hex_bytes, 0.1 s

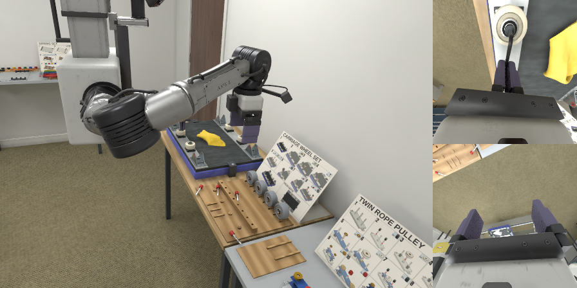R 92 327 719, 0 100 0, 24 0 -97, 94. L -158 778 1690, 2 100 0, 98 -2 20, 5. Base. Camera 932, 3 46 89, 100 -7 0

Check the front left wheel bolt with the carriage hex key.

8008008008008008000008018008007F87ED813FFF800800800
